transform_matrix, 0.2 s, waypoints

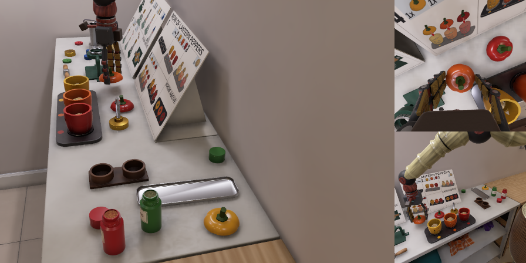R 503 610 64, 1 1 -100, -35 -94 -1, 78. Camera 478 -724 630, 22 83 -52, 97 -23 4
matrix: 0.936 -0.351 0.008 0.503 -0.351 -0.936 0.008 0.610 0.005 -0.010 -1.000 0.064; gripper: 0.078

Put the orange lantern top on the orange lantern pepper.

matrix: 0.998 -0.062 0.006 0.485 -0.062 -0.998 -0.001 0.581 0.006 0.000 -1.000 0.100; gripper: 0.073
